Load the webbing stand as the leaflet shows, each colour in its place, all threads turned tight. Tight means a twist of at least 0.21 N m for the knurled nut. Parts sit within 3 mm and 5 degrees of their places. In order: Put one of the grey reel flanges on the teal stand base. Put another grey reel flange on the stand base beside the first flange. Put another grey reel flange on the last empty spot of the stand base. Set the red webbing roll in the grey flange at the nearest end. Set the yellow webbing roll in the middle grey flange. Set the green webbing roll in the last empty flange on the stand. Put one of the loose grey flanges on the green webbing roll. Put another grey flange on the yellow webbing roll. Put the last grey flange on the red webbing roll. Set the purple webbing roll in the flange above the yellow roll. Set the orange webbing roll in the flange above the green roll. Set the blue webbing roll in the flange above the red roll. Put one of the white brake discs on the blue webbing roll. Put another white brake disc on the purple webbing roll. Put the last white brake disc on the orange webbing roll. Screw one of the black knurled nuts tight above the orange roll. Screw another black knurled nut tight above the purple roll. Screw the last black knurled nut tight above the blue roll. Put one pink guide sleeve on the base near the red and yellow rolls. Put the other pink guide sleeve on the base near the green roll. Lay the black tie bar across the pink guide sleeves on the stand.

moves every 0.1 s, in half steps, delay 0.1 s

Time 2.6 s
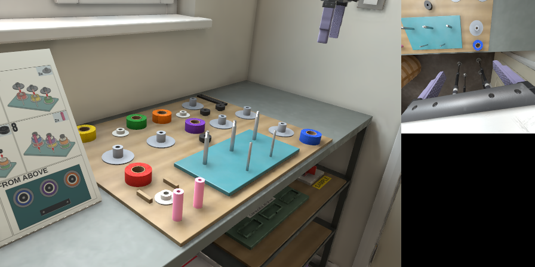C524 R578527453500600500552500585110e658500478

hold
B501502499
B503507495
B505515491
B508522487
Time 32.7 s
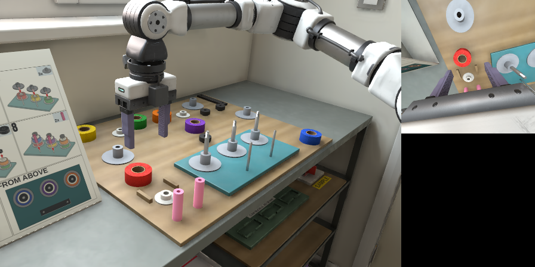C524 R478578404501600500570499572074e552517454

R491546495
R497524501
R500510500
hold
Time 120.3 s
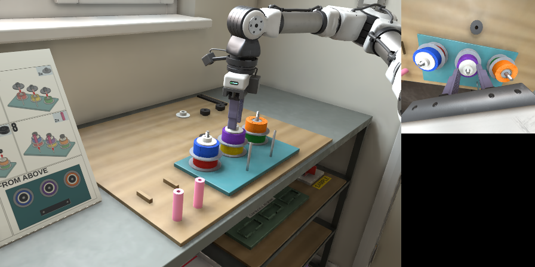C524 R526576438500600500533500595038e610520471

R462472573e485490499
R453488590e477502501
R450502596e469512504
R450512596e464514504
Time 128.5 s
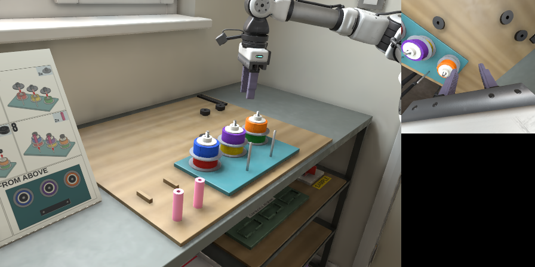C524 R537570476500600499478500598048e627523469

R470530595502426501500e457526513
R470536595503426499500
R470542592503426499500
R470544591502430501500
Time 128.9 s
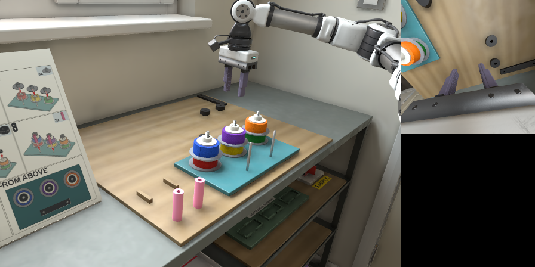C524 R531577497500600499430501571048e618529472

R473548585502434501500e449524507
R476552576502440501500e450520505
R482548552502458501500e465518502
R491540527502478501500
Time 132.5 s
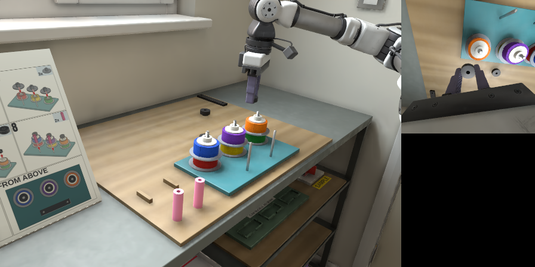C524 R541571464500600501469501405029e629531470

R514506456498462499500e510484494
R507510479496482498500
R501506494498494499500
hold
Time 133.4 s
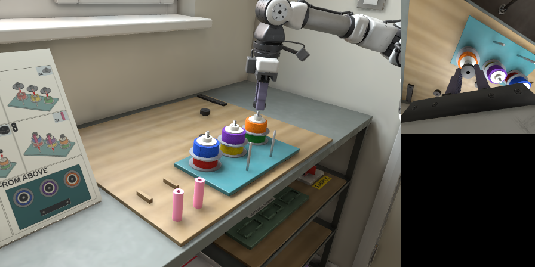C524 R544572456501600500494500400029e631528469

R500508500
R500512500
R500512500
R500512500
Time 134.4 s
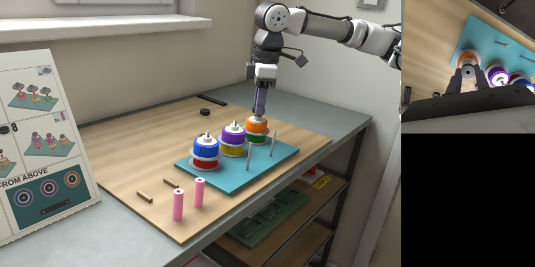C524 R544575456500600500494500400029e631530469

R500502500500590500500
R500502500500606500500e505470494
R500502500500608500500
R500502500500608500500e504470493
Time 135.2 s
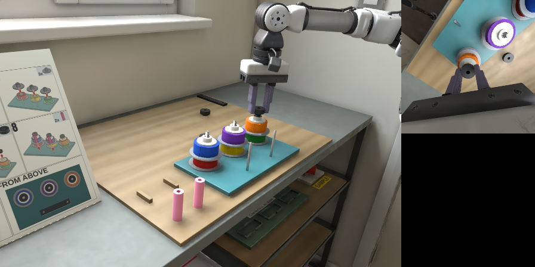C524 R544575456500600500401500483029e633519466

R500502500501608498500
R500502500501608498500e499462488
R500502500501606498500
R500502500501606498500e500496500
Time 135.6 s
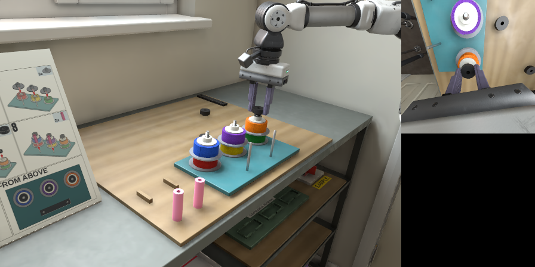C524 R544575456500600500420500560029e633512464

R500502500501606498500
R500502500501608498500e500510504
R500502500501608498500
R500502500501606498500e498494499
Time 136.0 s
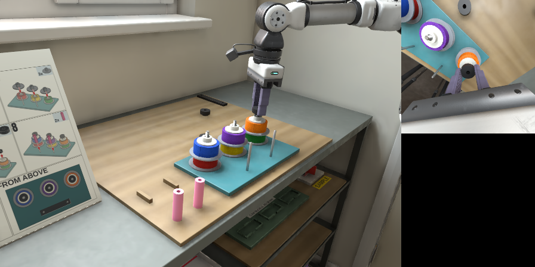C524 R544575456500600500488500599029e633512464

R500502500503606499500e499504502
R500502500503608499500
R500502500501608498500e497498501
R500502500501608498500e496502503
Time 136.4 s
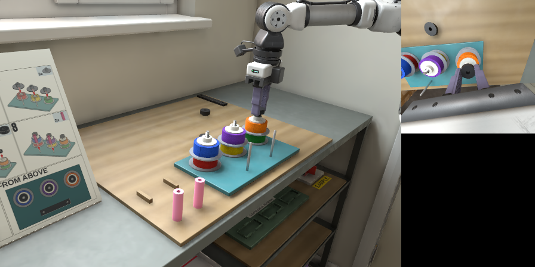C524 R544575456500600500564500577029e633511464

R500502500501606498500
R500502500501606498500e499502502
R500502500501608498500
R500502500501608498500e496504503
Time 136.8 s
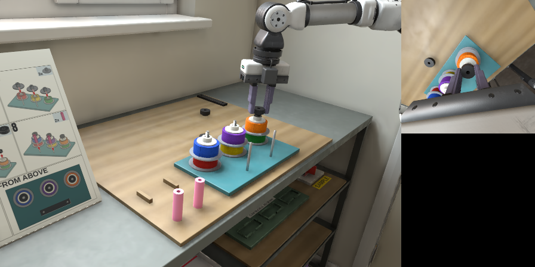C524 R544575456500600500600500507029e633511464

R500502500501608498500e500508504
R500502500501606498500
R500502500501600498510
R500502500500570500508
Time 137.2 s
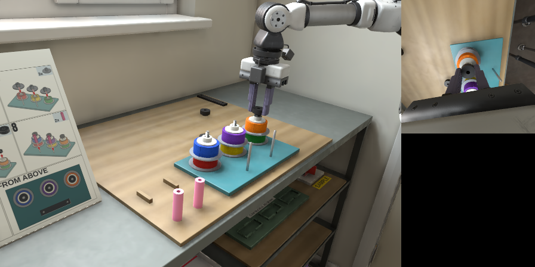C524 R544575456500600500574500433029e633511464

hold
R500502500501468498500e501504503
R500500500501418498500
R500500500500396500500e501534512
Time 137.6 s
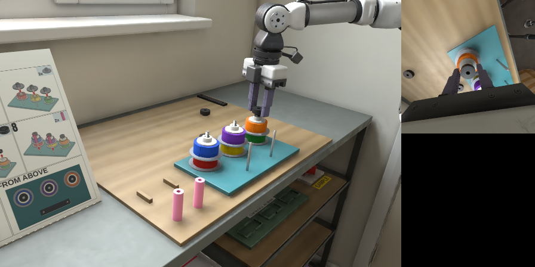C524 R544576456500600500559500419037e633509463

R500500500498392499500
R499500502500392500500e499534511
R499500502500392500500
R500500500500392500500
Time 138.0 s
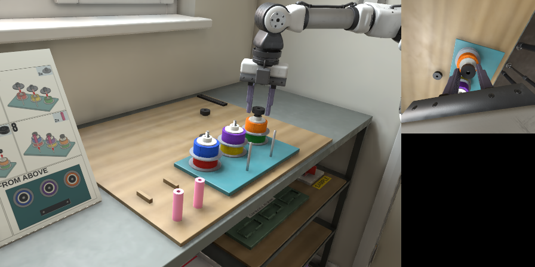C524 R544576456500600500599500486037e633517466

R500500500498392499500e501528507
R500500500498392499500
R500500500500394500500
R500500500500394500500e497524505
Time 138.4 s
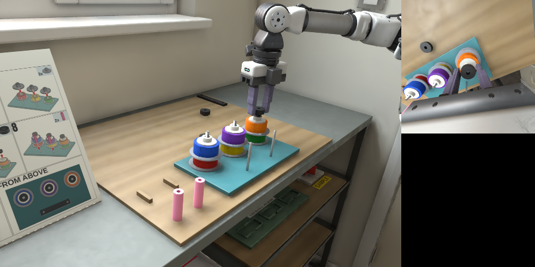C524 R544576456500600500578500562037e633524467

R500500500500392500500
R500500500500392500500
R500500500500392500500e495526504
R500500500500392500500e496516503
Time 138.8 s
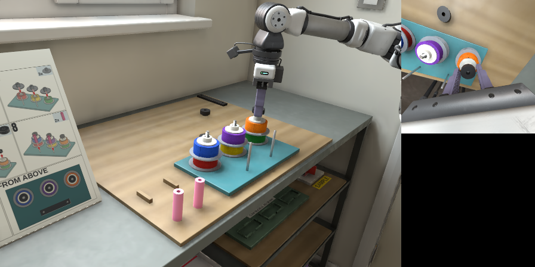C524 R544576456500600500509500600037e632530469

R501500498500392500500e501490498
R500500500500392500500e499482497
R500500500500392500500
R500500500500392500500e499512502
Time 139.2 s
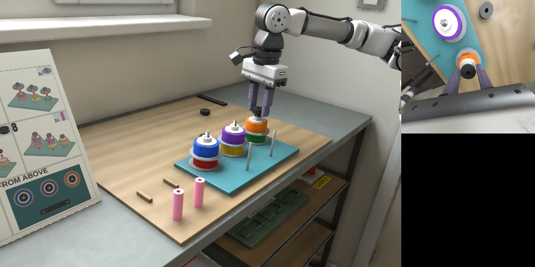C524 R544576456500600500433500574037e632530469

R500502500500392500500e504486497
R500500500500392500500e501488498
R500498500500394500500
R500500500500394500500e495512502
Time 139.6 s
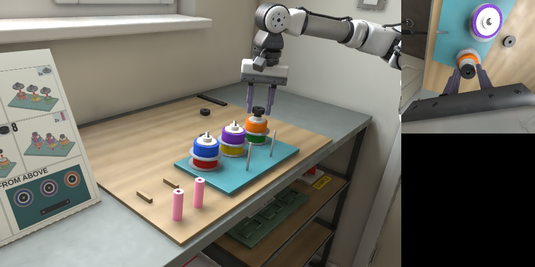C524 R544576456500600500400500502037e632530469

R500502500500392500500e504486497
R500500500500392500500e501490498
R502498501498392499500e499510502
R500500500498392499500
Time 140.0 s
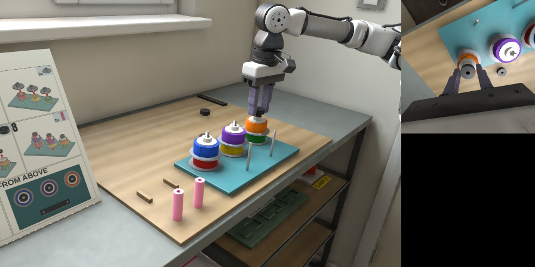C524 R544576456500600500429501429037e632530469

R500500500500398500485e496518503
R500500500500430500500
R500500500500464500500
R500502500500486500500
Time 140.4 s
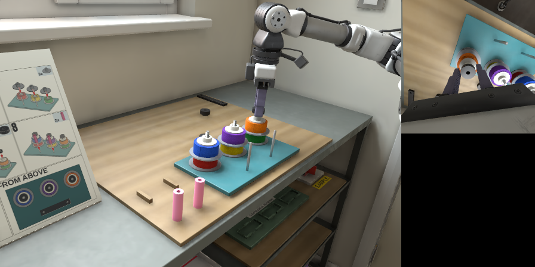C524 R544576456501600500491500400035e631534469

hold
hold
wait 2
R500502500500546500500
R500502500500590500500e504482497
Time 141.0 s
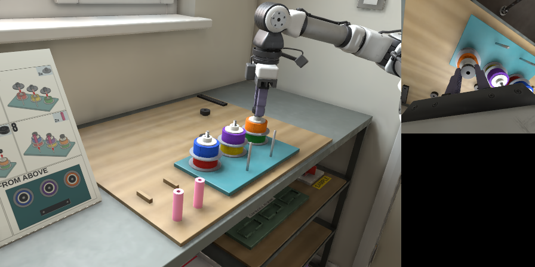C524 R544576456501600500498500400030e631535469

R500502500500606500500
R500502500502608501500e505476496
R500502500502608501500e505468494
R500502500500608500500
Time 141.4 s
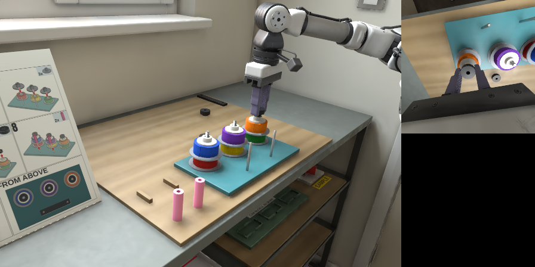C524 R544576456500600500431500427030e632530469

R500502500500608500500e503474495
R500502500501608498500
R500502500501608498500e503470495
R500502500500608500500
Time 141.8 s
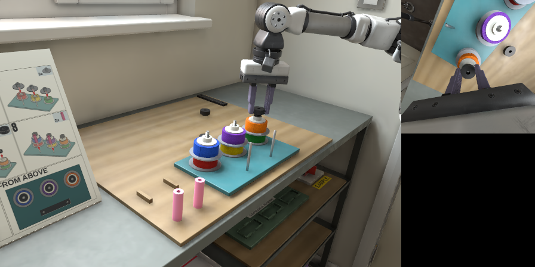C524 R544576456500600500400500500030e633524468

R500502500500608500500e502468492
R500502500501608498500
R500502500501608498500e500466491
R500502500500608500500
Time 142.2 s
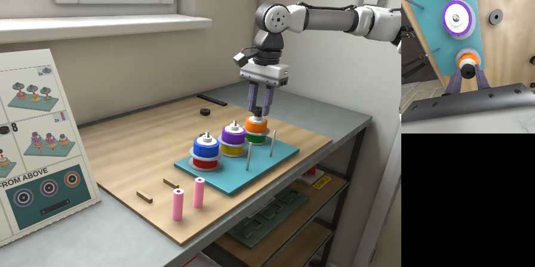C524 R544576456500600500432500573030e633518466

R500502500500608500500e501464489
R500502500500608500500
R500502500500608500500e501496498
R500502500500606500500
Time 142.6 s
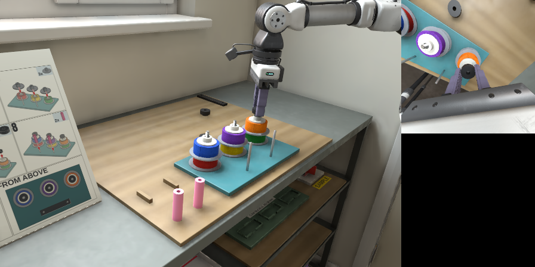C524 R544576456500600500506500600030e633510464

R500502500500606500500e498512504
R500502500500608500500
R500502500500608500500e498496499
R500502500501608498500e498506504
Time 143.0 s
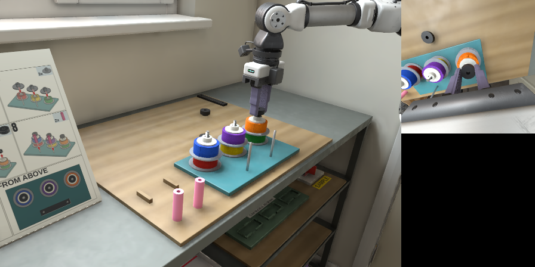C524 R544576456500600500577500564030e633511464

R500502500501608498500
R500502500500608500500e500500500
R500502500502608501500e502504501
R500502500500608500490
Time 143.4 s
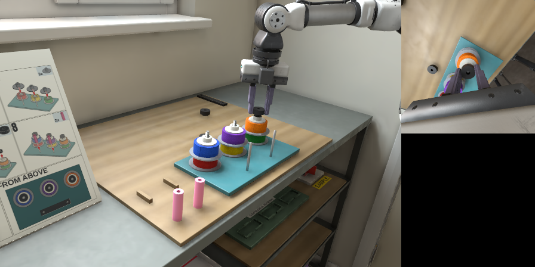C524 R544576456500600500599500488030e633511464

R500502500500608500500
R500502500500600500510
R500502500501570498507e499490497
hold
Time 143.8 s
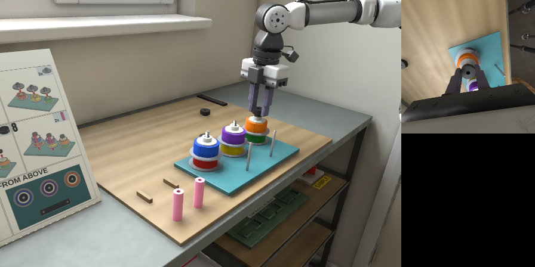C524 R544576456500600500561500421030e633507463

R500500500500468500500
R500498500500418500500
R500500500500396500500e501534512
R498500499500392500500
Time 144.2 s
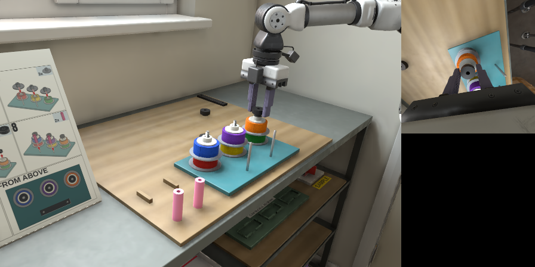C524 R544576456501600500573500432037e633511464

R500500500500392500500e500532509
R500500500500392500500
R500500500500392500500e500532509
R500500500498392499500
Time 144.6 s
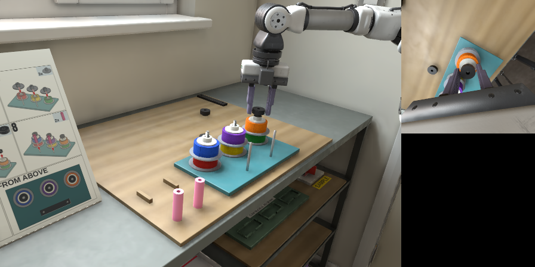C524 R544576456500600501600500507037e633519466

R500500500498392499500e496528507
R499500502500392500500
R500500500500392500500e497526505
R500500500500392500500
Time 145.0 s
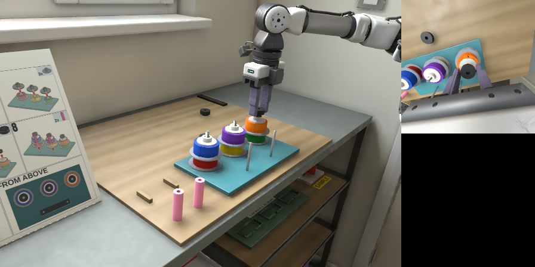C524 R544576456500600500563500577037e633525468

R500500500500392500500e495524504
R498500499500392500500
R500502500500394500500e496518503
R500502500498394499500e501488498
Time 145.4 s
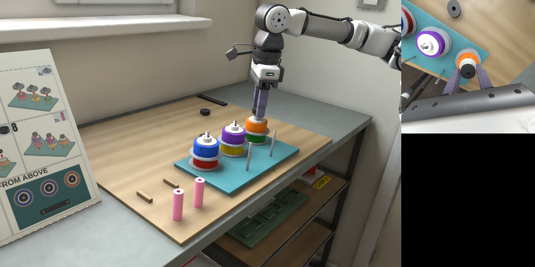C524 R544576456500600500487500599037e632531469

R502500501500392500500e502482496
R500498500500392500500
R500500500500392500500e494520503
R500502500500392500500e501490498
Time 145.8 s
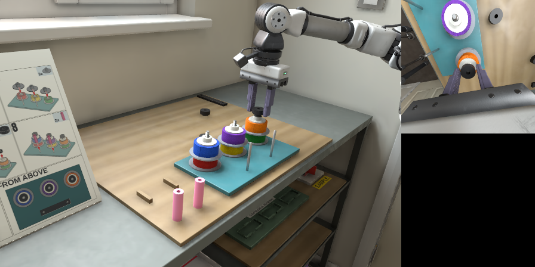C524 R544576456500600500419500559037e632531469

R500500500500392500500e504484497
R500498500500392500500
R500500500500392500500e496518503
R500500500498392499500e501484498
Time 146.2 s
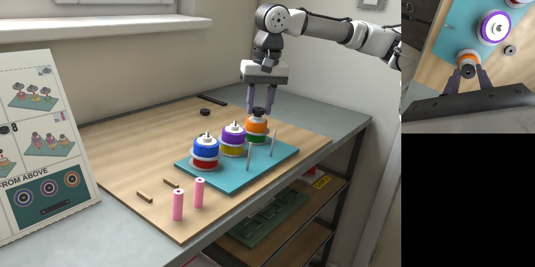C524 R544576456500600500402500481037e631531469

R500500500498392499500e505484498
R500500500500392500500
R500502500499392502500e499520502
R500500500500400500485
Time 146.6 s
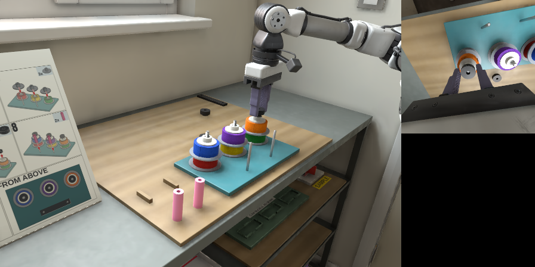C524 R544576456501600500447501415037e631531469

R500498500500430500500
R500500500500464500500
R500502500500486500500
R500500500
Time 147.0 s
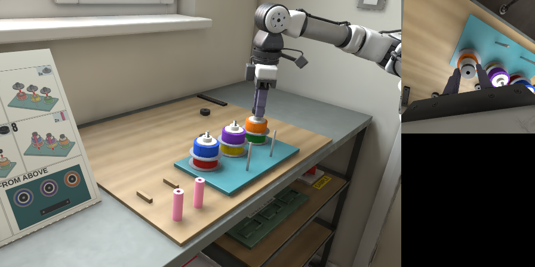C524 R544576456500600500497500400037e631535469

hold
hold
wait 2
R500500500500546500500e501486498
R500500500500592500500
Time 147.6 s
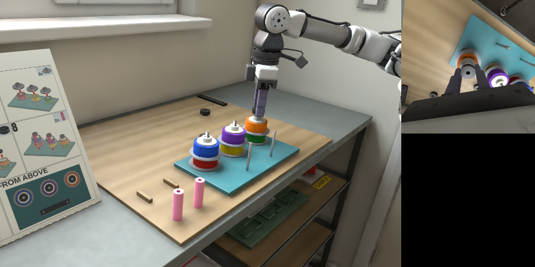C524 R544576456500600500495500400031e631535469

R500500500500608500500e506478497
R500500500500608500500
R500500500500608500500e503470495
R500500500500608500500
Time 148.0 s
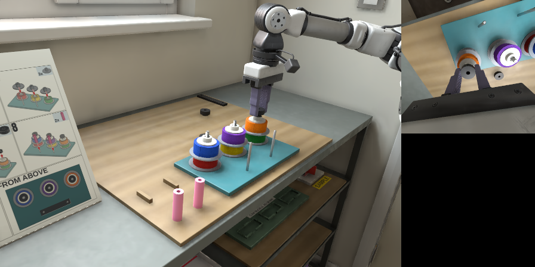C524 R544576456500600500424500435031e632531469

R500500500500608500500e501470494
R500500500501608498500
R500500500501608498500e501468494
R500500500501608498500
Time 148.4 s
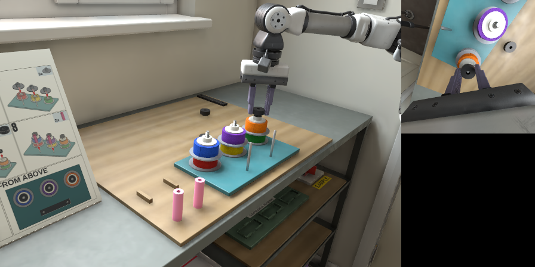C524 R544576456500600500401500510031e633524468

R500500500501606498500e504468493
R500500500501606498500
R500500500501608498500e500464491
R500500500500608500500
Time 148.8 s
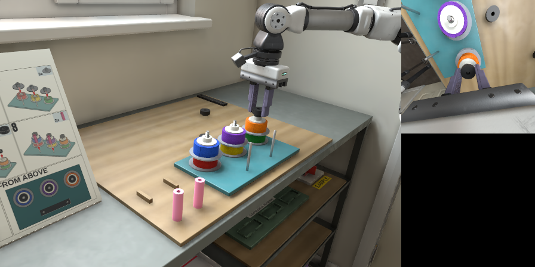C524 R544576456500600500439500579031e633518466

R500500500500608500500e499464488
R500500500500608500500e498482495
R500500500501608498500e499502502
R500500500501608498500
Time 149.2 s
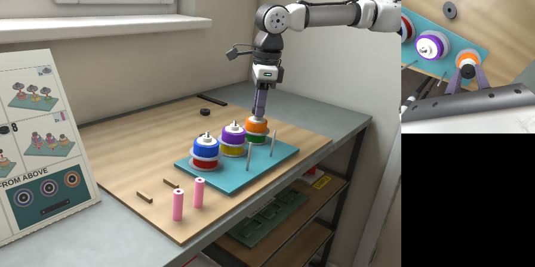C524 R544576456500600500516500599031e633511464

R500500500500608500500e500500500
R500500500502608501500
R500500500502608501500e497492496
R500500500501608498500e501506503
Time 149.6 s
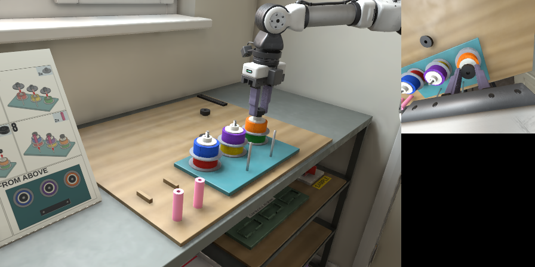C524 R544576456500600500583500556031e633511464

R500500500501608498500
R500500500500608500500e498498499
R500500500500608500500e500502500
R500500500501608498500
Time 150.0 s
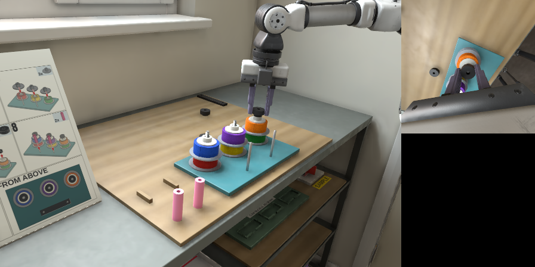C524 R544576456500600500598500478031e633511464

R500500500501608498500e498480495
R500500500501602498510e499502502
R500500500500572500506
hold
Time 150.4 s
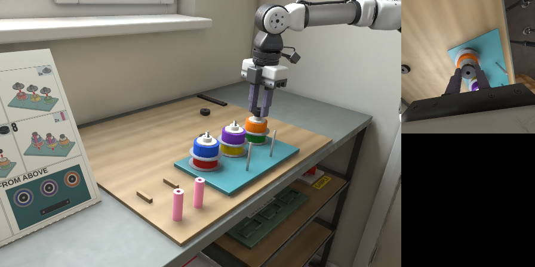C524 R544576456500600500556500417031e633510463

R500500500500468500500
R500500500500416500500
R500500500500396500500e499534511
R500500500500392500500
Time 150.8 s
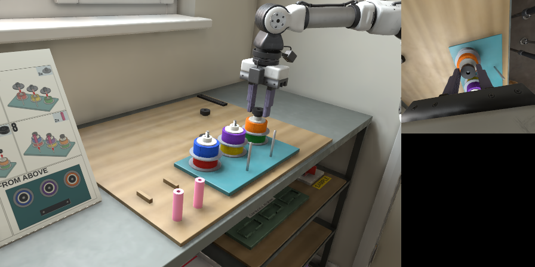C524 R544576456500600500580500440037e633514465

R500500500500392500500
R500500500500392500500e498530508
R500502500500392500500
R500500500500392500500e499526506
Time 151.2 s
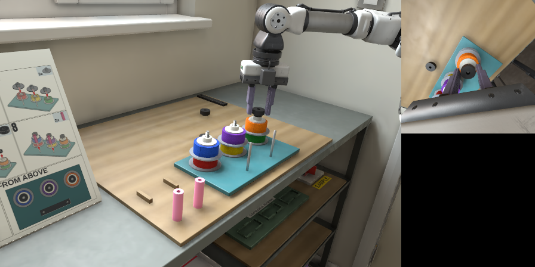C524 R544576456500600500599500517037e633521467

R500500500500392500500
R500500500500392500500
R500500500500394500500e495522504
R500500500501394498500
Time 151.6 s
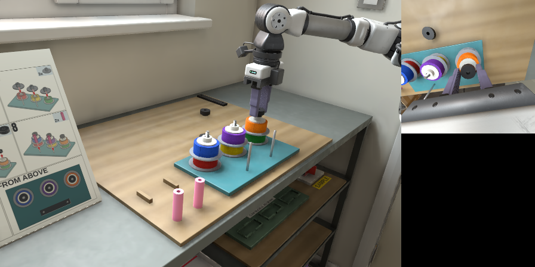C524 R544576456500600500555500583037e633528468

R500500500501392498500
R500502500500392500500e494526503
R500500500498392499500e500496500
R500500500500392500500e504482497
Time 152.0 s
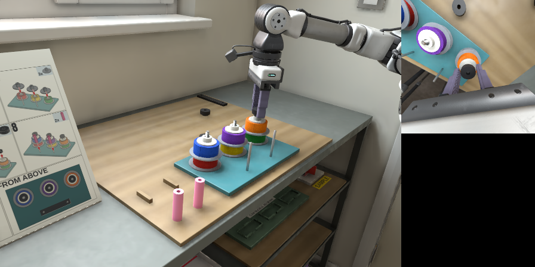C524 R544576456500600500477500597037e631533469

R500500500500392500500e503494499
R500500500500392500500
R500500500500392500500e500500500
R500500500498392499500e505484498
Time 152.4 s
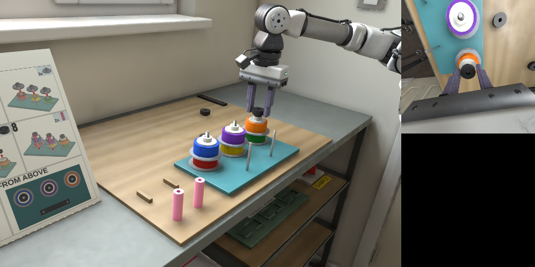C524 R544576456500600500413500550037e631532469

R500500500498392499500e500496500
R500500500500392500500
R500500500500392500500e500498500
R500500500500394500500e504482497
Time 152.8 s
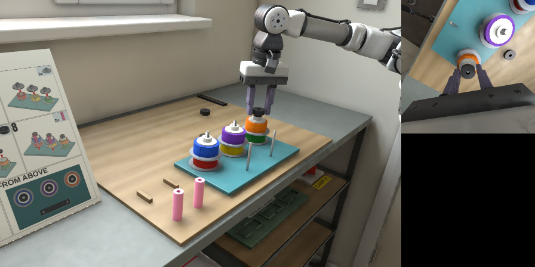C524 R544576456501600500404501471037e631532469

R500500500500394500500e503494499
R500500500500392500500
R500500500498392499500e495526504
R500500500498398499485
